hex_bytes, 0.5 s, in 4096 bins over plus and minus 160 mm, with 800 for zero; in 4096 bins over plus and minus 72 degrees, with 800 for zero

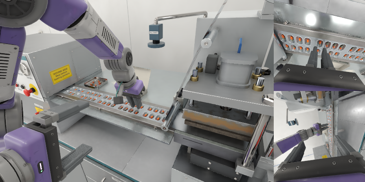R -130 219 249, 40 24 88, -9 97 -22, 94. L -29 355 530, 17 94 29, -87 0 49, 16. Camera 405, -4 49 87, 100 7 0

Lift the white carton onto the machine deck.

8028017FB8008008000003DC97C8887FA701803B5F
